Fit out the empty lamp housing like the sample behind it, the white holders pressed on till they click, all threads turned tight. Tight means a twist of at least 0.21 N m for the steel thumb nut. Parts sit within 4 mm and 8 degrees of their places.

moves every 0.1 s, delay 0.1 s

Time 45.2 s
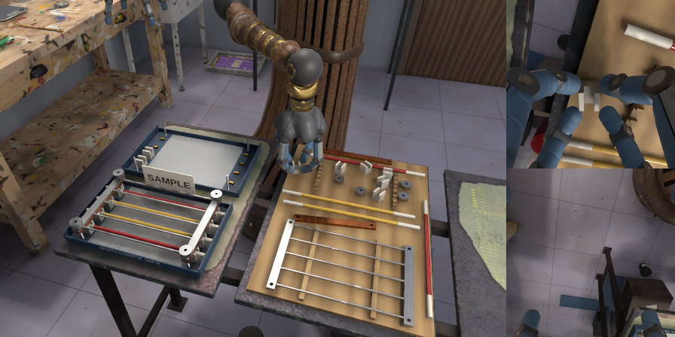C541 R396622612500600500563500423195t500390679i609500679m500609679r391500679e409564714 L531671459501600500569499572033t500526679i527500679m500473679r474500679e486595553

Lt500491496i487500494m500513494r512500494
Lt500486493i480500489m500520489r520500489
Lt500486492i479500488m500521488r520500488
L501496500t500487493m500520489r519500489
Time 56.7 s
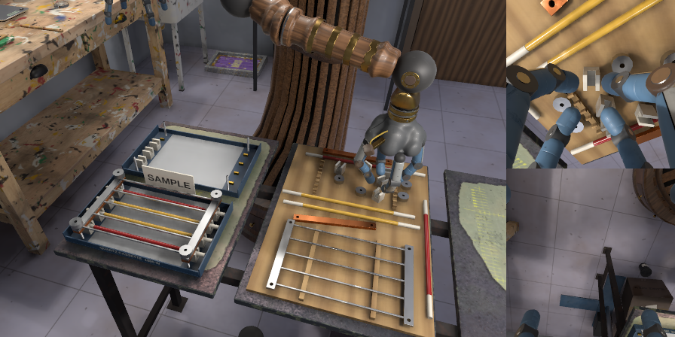C541 R396622612500600500563500423195t500390679i609500679m500609679r391500679e409564715 L581661432500600500400500504040t500530678i530500679m500470679r470500679e496568487

L501500501
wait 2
L501502500
L501506501
L501511501
L500515501
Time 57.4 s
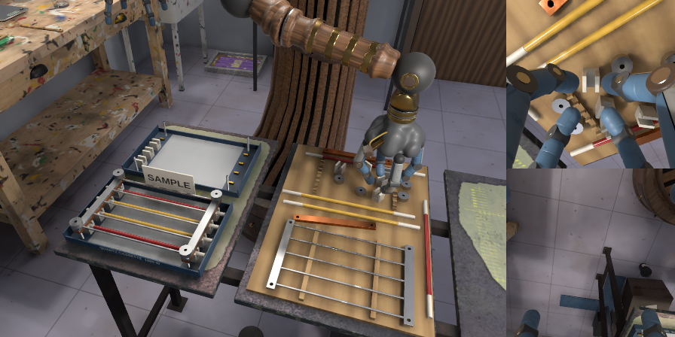C541 R396622612500600500563500423195t500390679i609500679m500609679r391500679e410564715 L581663432500600500400500504040t500530678i530500679m500470679r470500679e497569487

L500516500
L501515500
L501512500
L501508501t500498500i497500500m500503500r502500500
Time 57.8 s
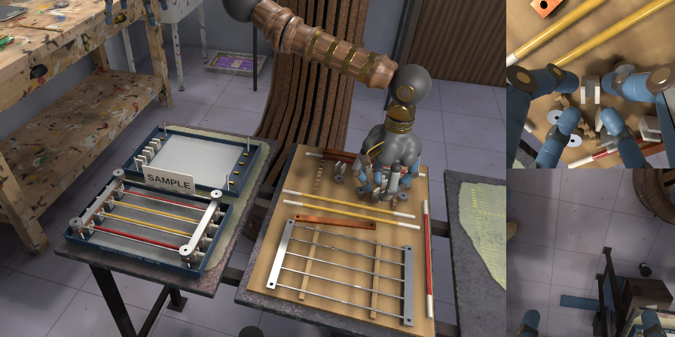C541 R396622612500600500563500423195t500390679i609500679m500609679r391500679e410564715 L581669432500600500400500504040t500530678i530500679m500470679r470500679e498571488

L501504501t500496500i495500500m500505500r504500500
L501502500i495500500r504500500
Lt500496500i496500500m500504500r504500500
L501500500t500498499i495500498m500505498r504500498
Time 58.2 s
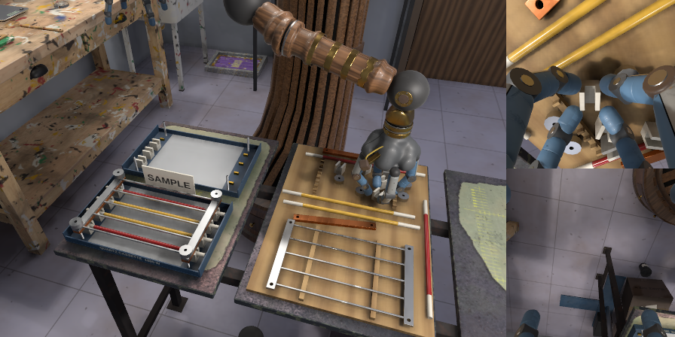C541 R396622612500600500563500423195t500390679i609500679m500609679r391500679e410564715 L581671432500600500400500504032t500526678i526500679m500474679r473500679e499573488

Lt500492496i486500493m500514493r513500494
Lt500488493i481500489m500519489r518500490
Lm500518490
L501496501t500488494i482500490r517499491
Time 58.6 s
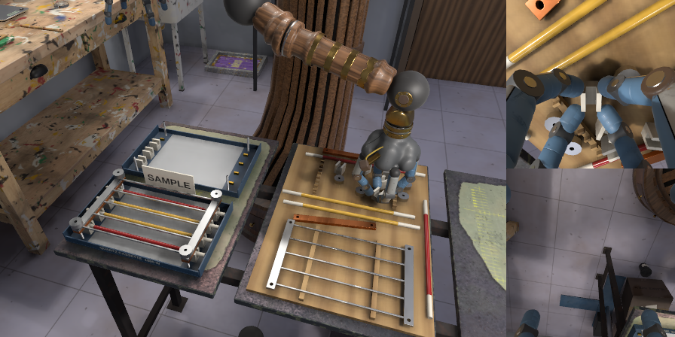C541 R396622612500600500563500423195t500390679i609500679m500609679r391500679e410564715 L581671432500600500400500504027t500524678i523500678m500477678r476501678e499573488

L501490501t500487493i480500489m500520489r519499489
L500482500r520499489
L500477501501501500500e493488497
L496474503501502500500i479500488e490487499
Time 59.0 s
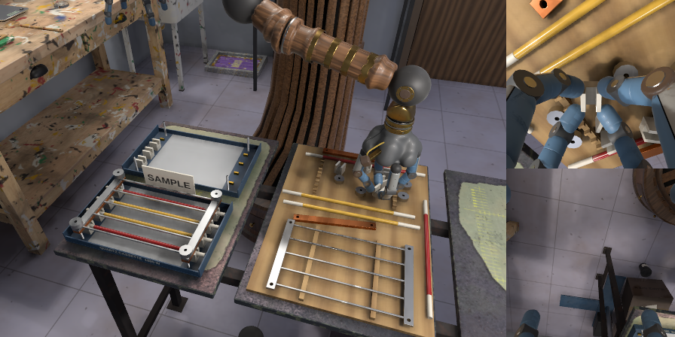C541 R396622612500600500563500423195t500390679i609500679m500609679r391500679e410564715 L581667432500600500400500504027t500524677i523500678m500477677r477500677e497571488

L490474504500502500500e486488505
L481480509500503500500t500486492i478500487m499522487r521499488e480490513
L472488513500504500500t500483491i475501485m499525485r524499486e476492521
L461495517501504500500t500482490i473501484m499526484r526499485e471493530
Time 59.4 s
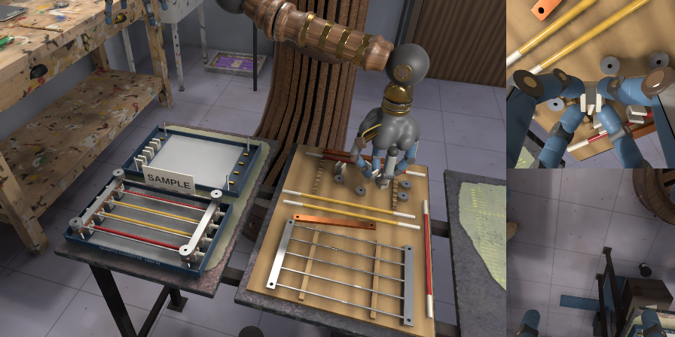C541 R396622612500600500563500423195t500390679i609500679m500609679r391500679e409564715 L576657434500600500400500508026t500524677i523500678m500477677r477500677e491566490

L454498520501504500500t500481489i472501482m500528482r527499483e468492536
L452500522500505500500e468492541
L452500522500507500500i472501483m499528483e471492543
L451500522501509501500e474492543
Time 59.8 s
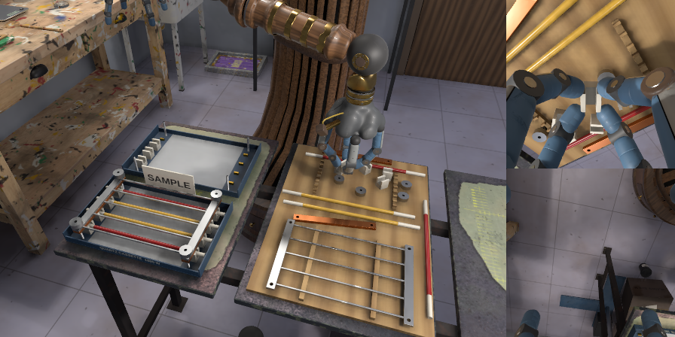C541 R396622612500600500563500423195t500390679i609500679m500609679r391500679e409564715 L557656442501600499401501515026t500523677i523500677m501478677r477500677e478563506

L452500522501510501500e476492544
L452500522501510500500e479491544
L452500521501510500500e481490544
L451500521500511501500e484490544
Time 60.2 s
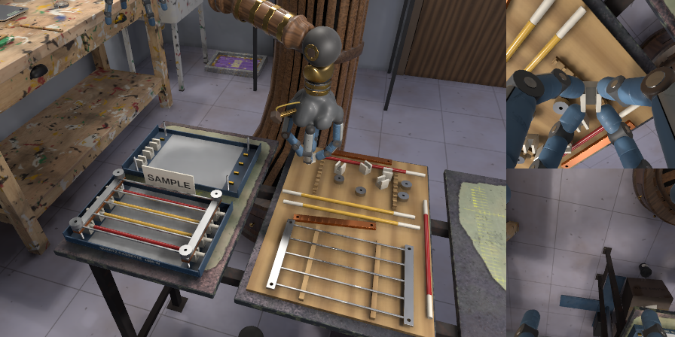C541 R396622612500600500563500423195t500390679i609500679m500609679r391500679e409564715 L535656452501600500404501529026t500523677i523500677m501478677r477500677e467559526

L451500521500512501500
L452500521501514501500
L452500522501515500500
L452500522500515500500
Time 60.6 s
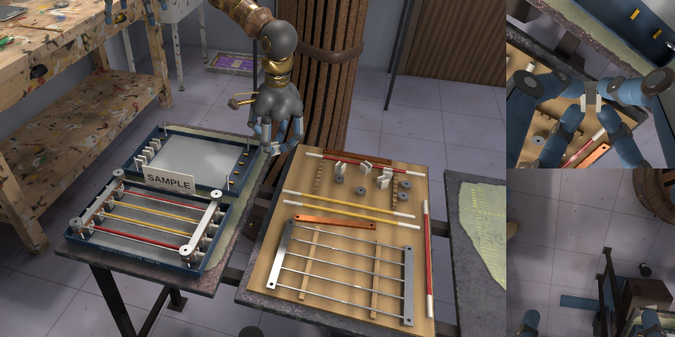C541 R396622612500600500563500423195t500390679i609500679m500609679r391500679e409564714 L513656461500600500411500546026t500523677i523500677m501478677r477500677e461556545

L452500521500515501500e496491539
L452499521501515501500e497490534
L452499521501514501500e499492533
L451500521500512501500e500492532
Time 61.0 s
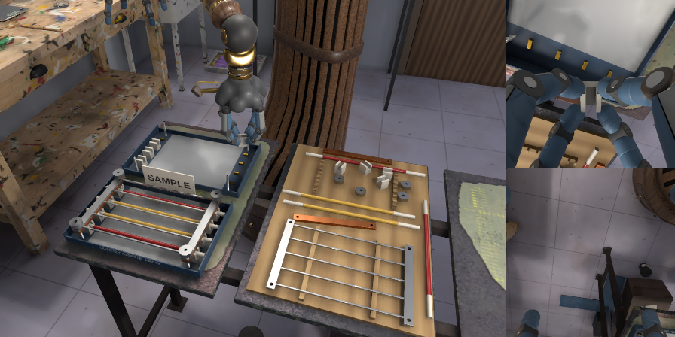C541 R396622612500600500563500423195t500390679i609500679m500609679r391500679e409564714 L491656470500600500424500565026t500523677i523500677m501478677r477500677e459552563

L451500521500510501500e501492529
L452500522500510500500e501491526
L452499522500510500500
L452499521500509501500
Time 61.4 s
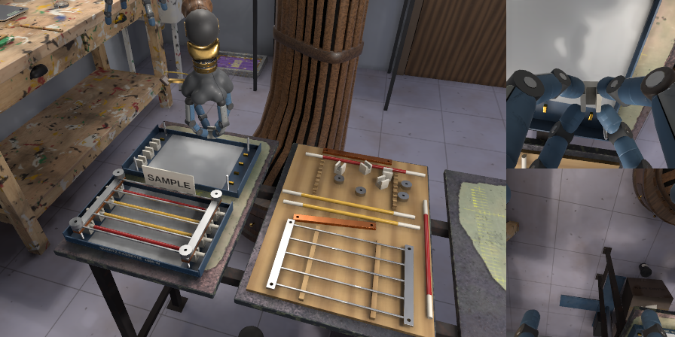C541 R396622612500600500563500423195t500390679i609500679m500609679r391500679e409564714 L469656479501600500436501577026t500523677i523500677m501478677r477500677e459549576

L452499521500508501500
L452500521500506501500
L453500521500504501500e501494510
L460500518500503501500e500494506
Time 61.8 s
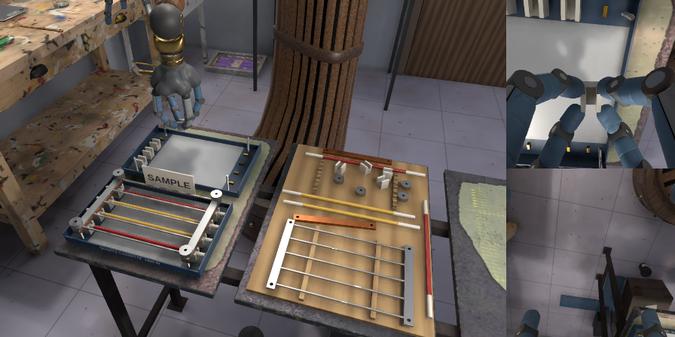C541 R396622612500600500563500423195t500390679i609500679m500609679r391500679e409564714 L447656489500600500446500584026t500523677i523500677m501478677r477500677e460547585

L468499515501504501500
L479499510501504501500
L488499505500503500500
L495500502
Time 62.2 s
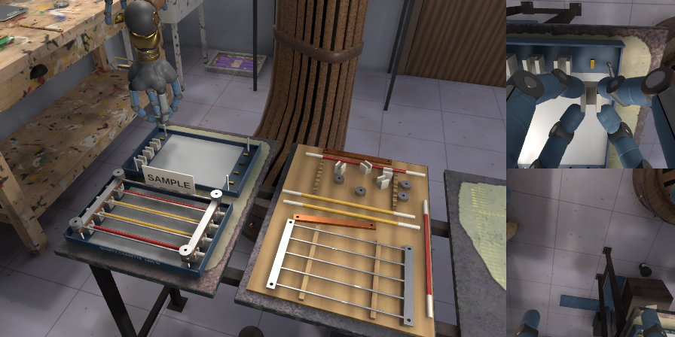C541 R396622612500600500563500423195t500390679i609500679m500609679r391500679e409564714 L432656495500600500451500587026t500523677i523500677m501478677r477500677e460545587

L499499501500501501500
hold
L502499500
hold
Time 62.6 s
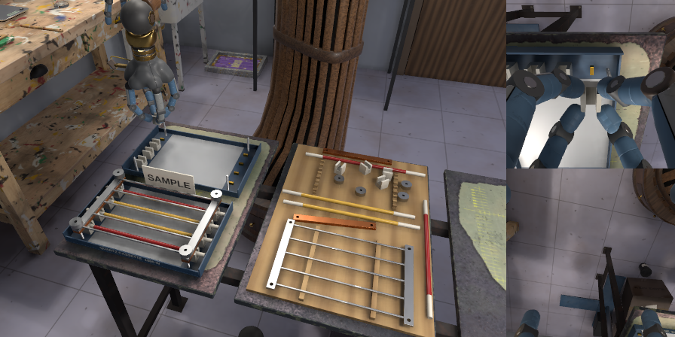C541 R396622612500600500563500423195t500390679i609500679m500609679r391500679e409564714 L430656496500600500452500588026t500523677i523500677m501478677r477500677e460545587

hold
hold
L502499499i472502483m498528483r527500484
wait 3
L502502500500499500500
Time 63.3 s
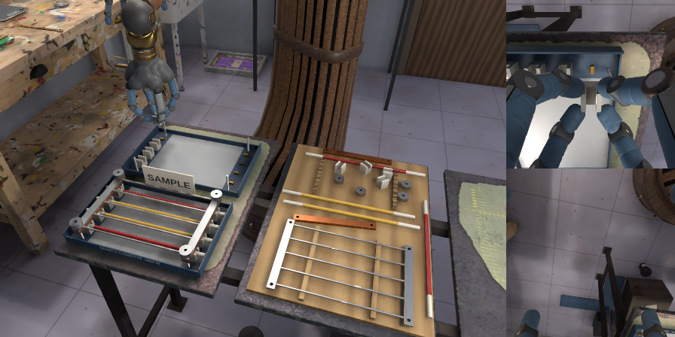C541 R396622612500600500563500423195t500390679i609500679m500609679r391500679e409564714 L431656496500600500452500588026t500523677i522500677m500478677r477501677e460545587

L502504500500498500500
L502508501
L502512501500499500500
L502518500
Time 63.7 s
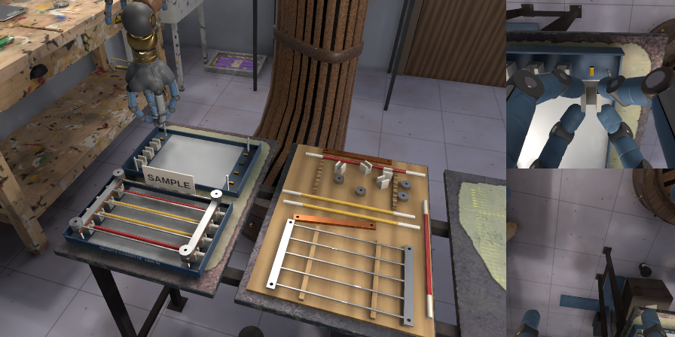C541 R396622612500600500563500423195t500390679i609500679m500609679r391500679e409564714 L431658496500600500451500587026t500523677i522500677m500478677r477501677e461546587

L502521499e501510492
L502519500
L502514500
L501509501
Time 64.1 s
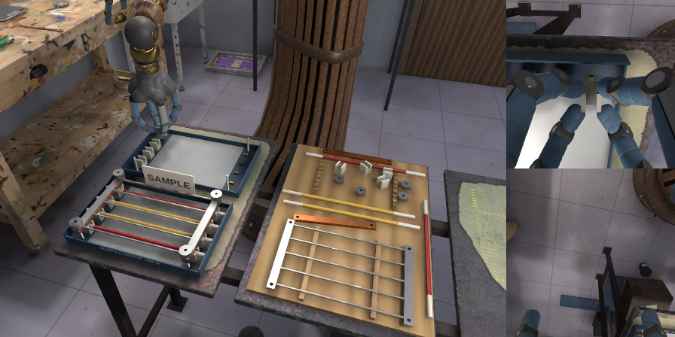C541 R396622612500600500563500423195t500390679i609500679m500609679r391500679e409564714 L431667496500600500450500587026t500523677i522500677m500478677r477501677e461551585

L501505501
L501504500
L502505500
L502506500
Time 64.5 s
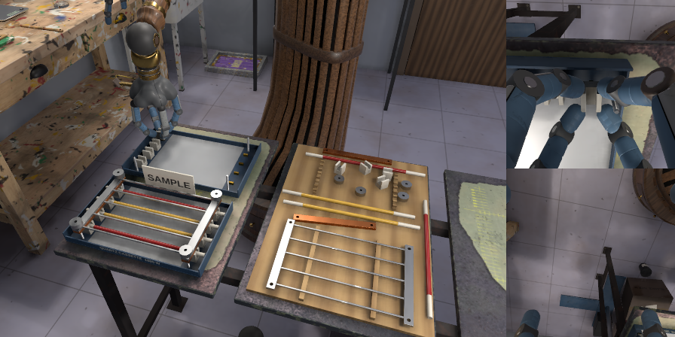C541 R396622612500600500563500423195t500390679i609500679m500609679r391500679e409564714 L431670496500600500450500587026t500523677i522500677m500478677r477501677e462553584

L501506500
L502509499
L502511499t500480488i472503483r527499484
L502510499
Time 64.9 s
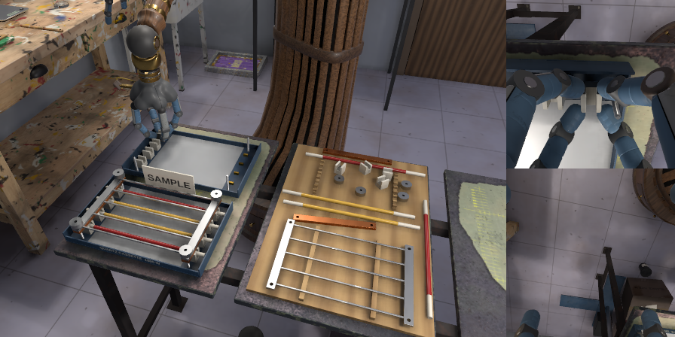C541 R396622612500600500563500423195t500390679i609500679m500609679r391500679e409564714 L431672496500600500450500587026t500523677i522500677m500478677r477501677e462554583

Lt500481489i471500482m500529482r529499482
L502502500i470500481m500530481
L502498500
L502498499
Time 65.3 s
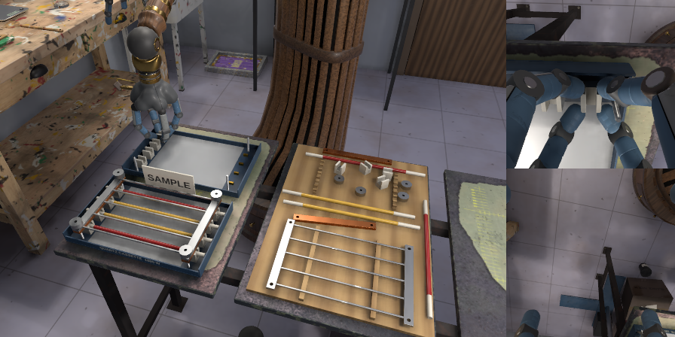C541 R396622612500600500563500423195t500390679i609500679m500609679r391500679e409564714 L431672496500600500450500587026t500523677i522500677m500478677r477501677e462555583

hold
hold
Lt500490495i484500492m500516492r516500492
L502499499t500501500i499500500m500501500r501500500
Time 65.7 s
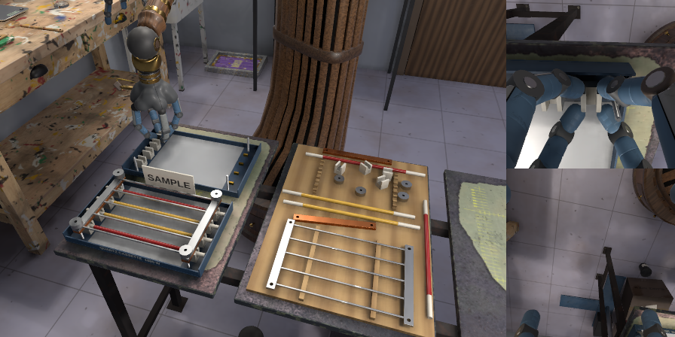C541 R396622612500600500563500423195t500390679i609500679m500609679r391500679e409564714 L431672496500600500450500587026t500523677i522500677m500478677r477501677e462555583

Li501500500m500499500r499500500
L502498500t500501499i501500499m500499499r499500499
L501495500t500501499i501500499m500498499r498500499
L501490500
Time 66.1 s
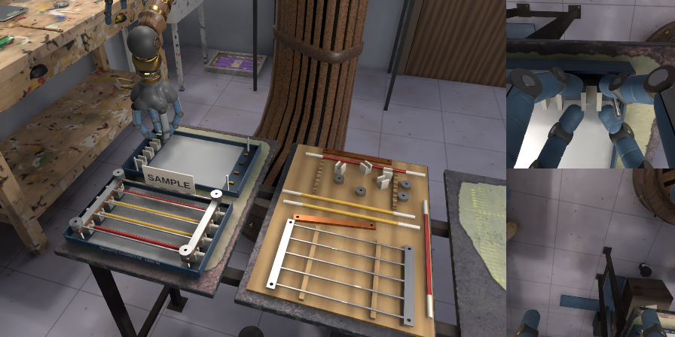C541 R396622612500600500563500423195t500390679i609500679m500609679r391500679e409564714 L431672496500600500450500587031t500526677i525500678m500476677r475501677e462554584

L501481500r499499500
L502475500i502500500m500497500r499499500e496484505
L502472500t500502501i504500501m500496501r498499501e495482504
L501474500500499500500t500503502r497500502
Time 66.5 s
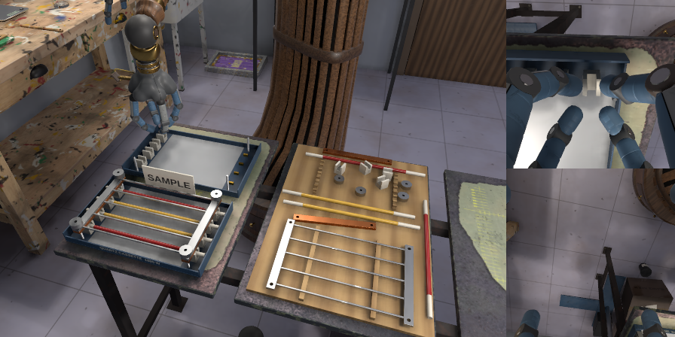C541 R396622612500600500563500423195t500390679i609500679m500609679r391500679e409564714 L431663496500600500450500587033t500527677i526500677m500474677r473500677e461550586

L505480499500498500500i503500501m500497502
L512487497500497500500r498500501
L521494493500496500500
L530498491500495500500t500501500
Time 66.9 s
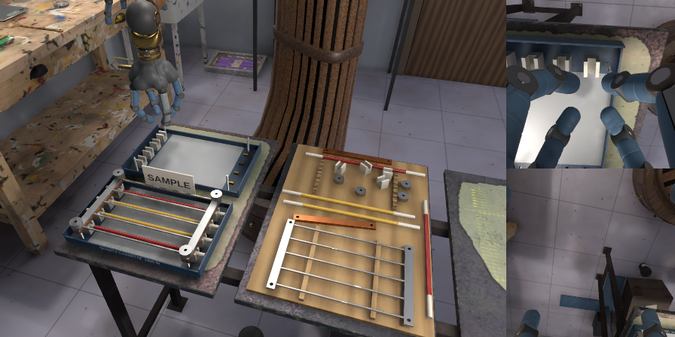C541 R396622612500600500563500423195t500390679i609500679m500609679r391500679e409564714 L434656495500600500447500585040t500530679i529500678m501470679r471500679e460545588

L541500488500493500500e498499494
L550500486501490500500e497499490
L555499484501488500500
L558500482500488499500
